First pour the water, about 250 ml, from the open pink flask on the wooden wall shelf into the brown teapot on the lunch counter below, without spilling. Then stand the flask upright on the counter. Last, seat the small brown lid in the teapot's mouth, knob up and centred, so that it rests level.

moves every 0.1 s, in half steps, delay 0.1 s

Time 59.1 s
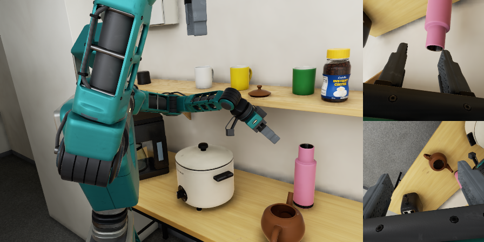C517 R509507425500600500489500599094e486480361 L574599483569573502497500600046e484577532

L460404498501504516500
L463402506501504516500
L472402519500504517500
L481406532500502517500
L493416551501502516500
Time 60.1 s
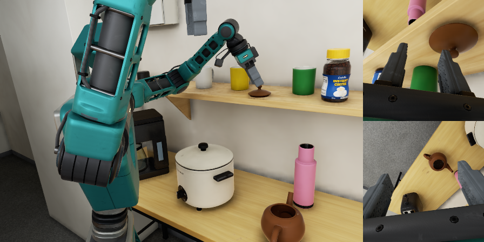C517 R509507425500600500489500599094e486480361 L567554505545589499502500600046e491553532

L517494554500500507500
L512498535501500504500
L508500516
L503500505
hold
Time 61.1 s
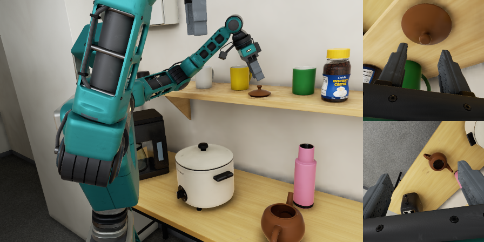C517 R509507425500600500489500599094e486480361 L570553515540591499502500600046e493549531

hold
hold
hold
hold
hold
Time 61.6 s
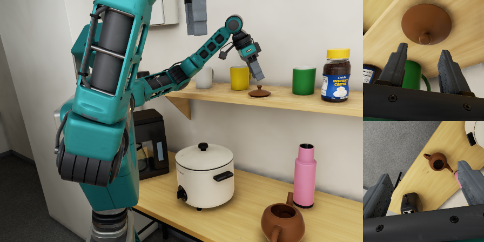C517 R509507425500600500489500599094e486480361 L570553515540591499502500600046e493549531

hold
hold
hold
hold
hold
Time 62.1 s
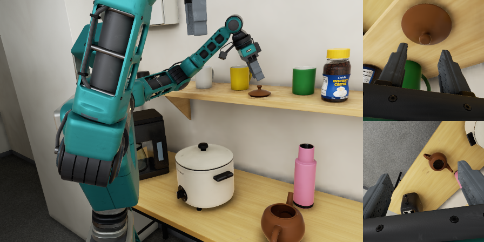C517 R509507425500600500489500599094e486480361 L570553515540591499502500600046e493549531

hold
hold
hold
hold
hold
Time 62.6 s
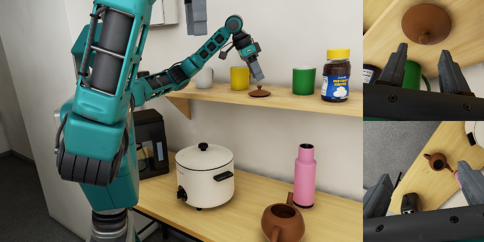C517 R509507425500600500489500599094e486480361 L570553515540591499502500600046e493549531

hold
hold
hold
hold
hold
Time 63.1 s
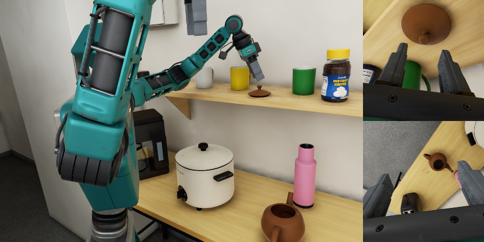C517 R509507425500600500489500599094e486480361 L570553515540591499502500600046e493549531

hold
L503512501
L504524499
L506530501e491510508
L507532500500498500490
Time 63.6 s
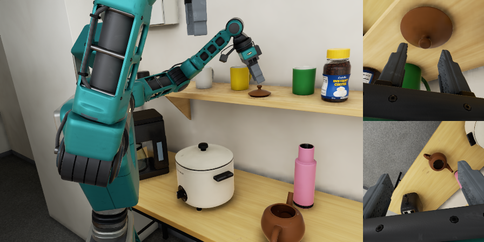C517 R509507425500600500489500599094e486480361 L571556515540591499502500600046e492550532

L507530500
L507524500
L504512502
hold
L500500500
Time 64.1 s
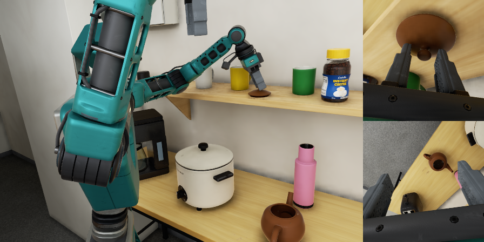C517 R509507425500600500489500599094e486480361 L572562516540592500501500600036e491553532

L500500500500500500464
hold
hold
hold
hold
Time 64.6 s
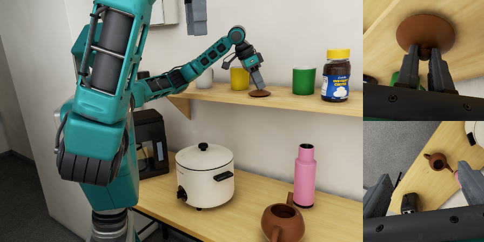C517 R509507425500600500489500599094e486480361 L572562516540592500501500600018e491553532

hold
hold
hold
hold
hold
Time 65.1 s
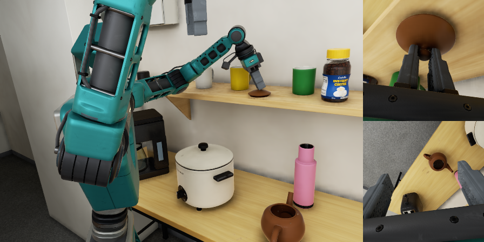C517 R509507425500600500489500599094e486480361 L572562516540592500501500600018e491553532

hold
hold
hold
hold
hold
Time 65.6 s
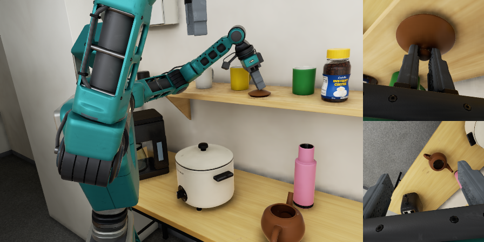C517 R509507425500600500489500599094e486480361 L572562516540592500501500600018e491553532

hold
hold
hold
hold
hold
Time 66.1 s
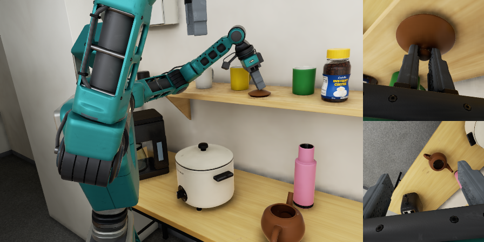C517 R509507425500600500489500599094e486480361 L572562516540592500501500600018e491553532

hold
hold
hold
hold
hold
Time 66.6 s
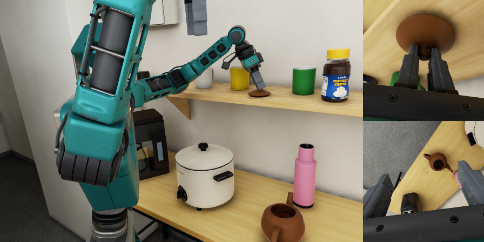C517 R509507425500600500489500599094e486480361 L572562516540592500501500600018e491553532

hold
hold
hold
hold
hold
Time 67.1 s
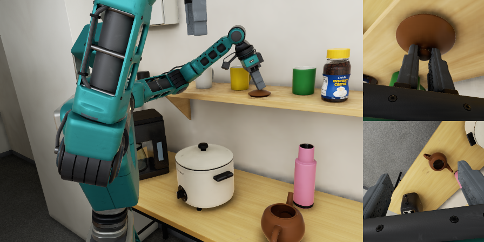C517 R509507425500600500489500599094e486480361 L572562516540592500501500600018e491553532

hold
hold
hold
hold
hold
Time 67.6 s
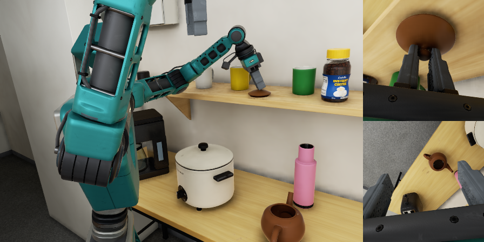C517 R509507425500600500489500599094e486480361 L572562516540592500501500600018e491553532

hold
hold
hold
hold
hold
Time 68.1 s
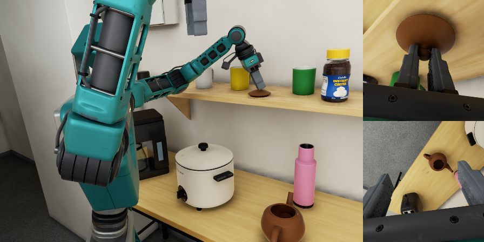C517 R509507425500600500489500599094e486480361 L572562516540592500501500600018e491553532

hold
hold
hold
hold
hold
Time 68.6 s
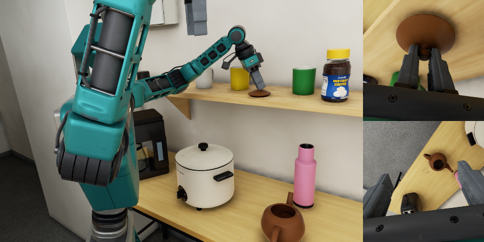C517 R509507425500600500489500599094e486480361 L572562516540592500501500600018e491553532

hold
hold
hold
L499484498
L499468498
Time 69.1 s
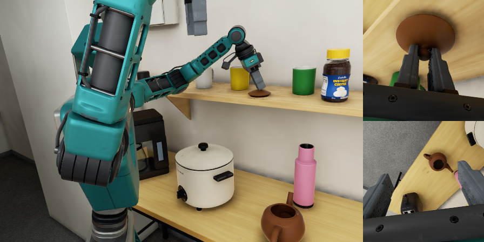C517 R509507425500600500489500599094e486480361 L572562516540592500501500600018e491553532

L500448500
L498436494499504498500
L488450467501516497500e501470497
L476478439501528497500e488484508
L474504419499532498500e493506504
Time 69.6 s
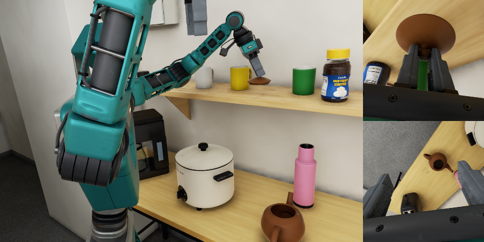C517 R509507425500600500489500599094e486480361 L571550512541591497507500600018e494546530

Re500500500 L478524406500532500500e507518496
L486540404501532502500e515524490
L489548406499532503500e517526489
L494564417499528503500
L501574430499526503500
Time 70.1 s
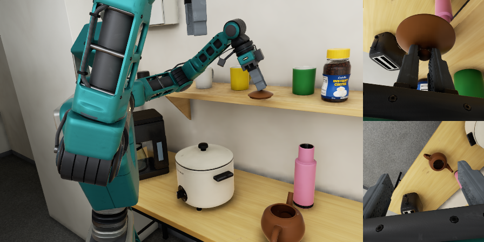C517 R509507425500600500489500599094e486480361 L566557488539591485537499593018e495550529

L506582441500524500500
L509588446500524500500
L510590450500522500500
L512590453500522500500
L511590456500522500500
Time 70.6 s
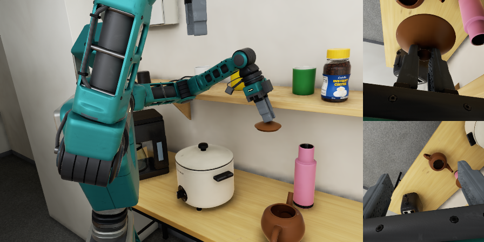C517 R509507425500600500489500599094e486480361 L568583469533592477559500581018e498562525

L511592459500522500500
L509594460500520500500
L510594462500520500500
L510594462500522500500
L509594460500522500500
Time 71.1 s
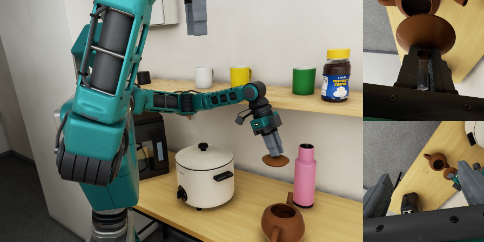C517 R509507425500600500489500599094e486480361 L571609458527592470574500567018e500574520

L508594461500520500500
L507592464500520500500
L505582468499518498500
L504568473499514498500
L502550482502510499500
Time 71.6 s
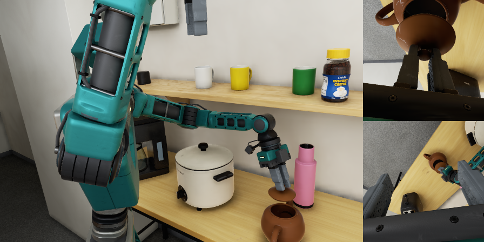C517 R509507425500600500489500599094e486480361 L573631449521592466585500553018e501585510

L501534487502506499500
L501516494
hold
hold
hold
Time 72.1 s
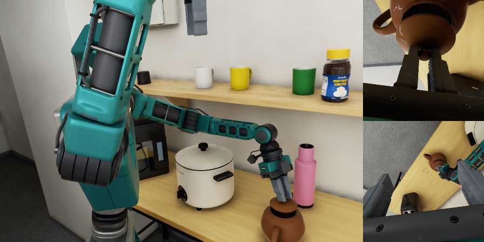C517 R509507425500600500489500599094e486480361 L573640446520592465587499548018e501588507

hold
hold
hold
hold
hold
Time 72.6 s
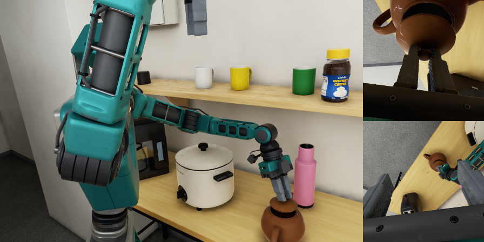C517 R509507425500600500489500599094e486480361 L573640446520592465587499549018e501588507

hold
hold
hold
hold
hold
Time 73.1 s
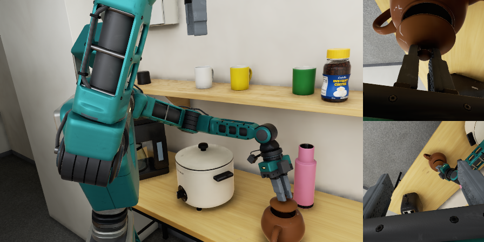C517 R509507425500600500489500599094e486480361 L573640446520592465587499549018e501588507

hold
hold
hold
hold
hold
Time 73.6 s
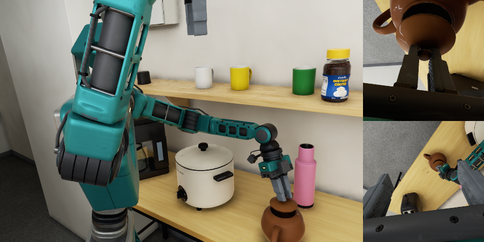C517 R509507425500600500489500599094e486480361 L573640446520592465587499549018e501588507

hold
hold
hold
hold
hold
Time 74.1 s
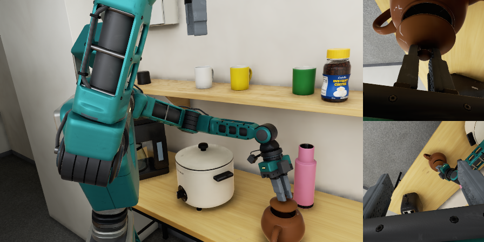C517 R509507425500600500489500599094e486480361 L573640446520592465587499549018e501588507

hold
hold
hold
hold
hold
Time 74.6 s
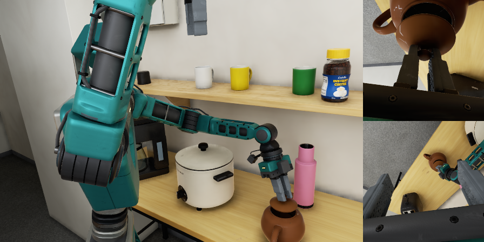C517 R509507425500600500489500599094e486480361 L573640446520592465587499549018e501588507

hold
hold
hold
hold
hold
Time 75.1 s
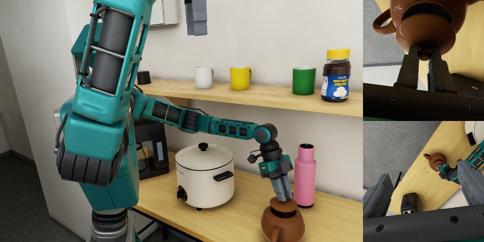C517 R509507425500600500489500599094e486480361 L573640446520592465587499549018e501588507

hold
hold
hold
hold
hold
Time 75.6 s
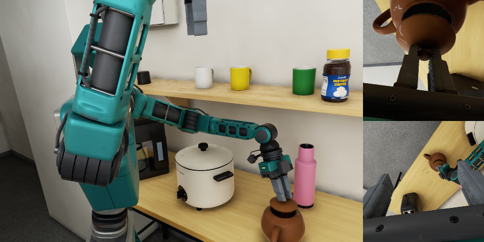C517 R509507425500600500489500599094e486480361 L573640446520592465587499549018e501588507

hold
L499508503498502501500
L499518503
L501520502498500501500
L501518502
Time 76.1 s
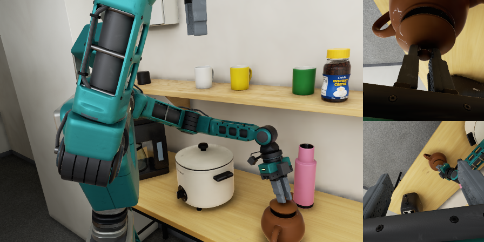C517 R509507425500600500489500599094e486480361 L573642446519591464588500548018e501588507

L498514501
L498514501
L500512500
L502512499
hold
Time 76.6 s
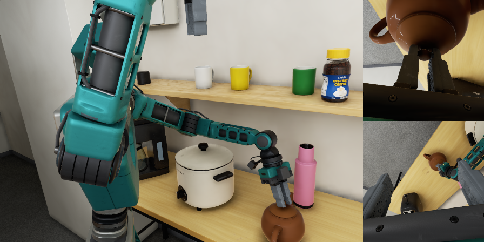C517 R509507425500600500489500599094e486480361 L573646446519591464588501548018e501590506

hold
hold
hold
hold
hold
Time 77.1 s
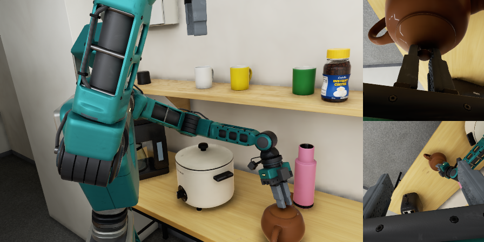C517 R509507425500600500489500599094e486480361 L573646446519591464588500548018e501590505

hold
hold
hold
hold
hold
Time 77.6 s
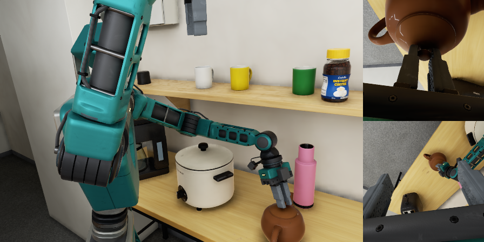C517 R509507425500600500489500599094e486480361 L573646446519591464588500548018e501590505

hold
hold
hold
hold
hold
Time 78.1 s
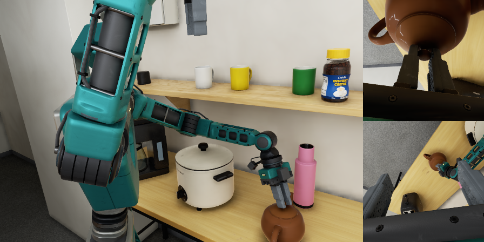C517 R509507425500600500489500599094e486480361 L573646446519591464588500548018e501590505

hold
hold
hold
hold
hold
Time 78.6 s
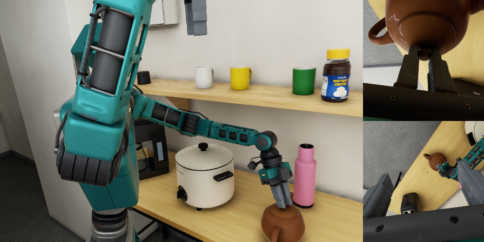C517 R509507425500600500489500599094e486480361 L573646446519591464588500548018e501590505

hold
hold
hold
hold
hold
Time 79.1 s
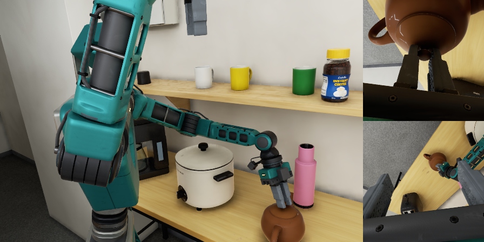C517 R509507425500600500489500599094e486480361 L573646446519591464588500548018e501590505

hold
hold
hold
hold
hold
